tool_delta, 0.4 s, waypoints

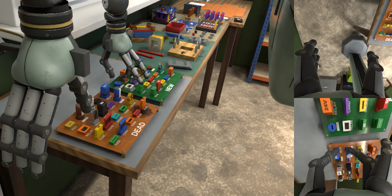R -66 400 818, 5 100 -1, 92 -5 -39, 23, tips 0 -21 144, 23 95 135, 0 19 146, -23 96 135. L -111 255 327, 0 100 0, 36 0 93, 126, tips 0 76 145, 23 -74 147, 0 -74 147, -23 -74 147. Base. Camera 471, 4 51 86, 100 -8 0

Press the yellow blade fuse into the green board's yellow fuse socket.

R354543501497499500503t500499500i500508494m500501500r500507494 L500500500500500500500
